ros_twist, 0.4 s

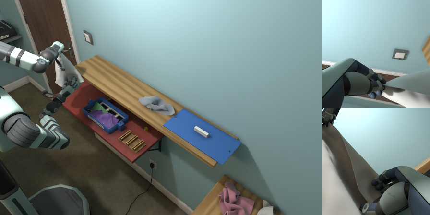R 484 134 1153, 73 65 21, 55 -74 40, 38, tips 12 14 105, 17 65 105, 3 65 105, -11 65 102. L 464 139 1351, 20 69 -69, -83 -26 -49, 0, tips 12 -40 104, 19 -45 106, 4 -35 104, -10 -38 102. Base. Camera -49 -1132 2116, 53 50 -69, 69 -72 1

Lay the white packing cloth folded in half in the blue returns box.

right_twist: {linear: {x: 0.000, y: 0.000, z: 0.000}, angular: {x: 0.00, y: 0.00, z: 0.00}}
right_gripper: {position: 0.022}
right_thumb: {thumb_x: 0.000, thumb_y: 0.012, thumb_z: 0.000}
right_index: {index_x: 0.000, index_y: -0.020, index_z: 0.000}
right_middle: {middle_x: 0.000, middle_y: -0.017, middle_z: 0.000}
right_ring: {ring_x: 0.000, ring_y: -0.017, ring_z: 0.000}
left_twist: {linear: {x: 0.000, y: 0.000, z: 0.000}, angular: {x: 0.00, y: 0.00, z: 0.00}}
left_gripper: {position: 0.000}
left_thumb: {thumb_x: 0.000, thumb_y: 0.000, thumb_z: 0.000}
left_index: {index_x: 0.000, index_y: 0.000, index_z: 0.000}
left_middle: {middle_x: 0.000, middle_y: 0.000, middle_z: 0.000}
left_ring: {ring_x: 0.000, ring_y: 0.000, ring_z: 0.000}
cmd_vel: {linear: {x: 0.000, y: 0.000}, angular: {z: 0.000}}
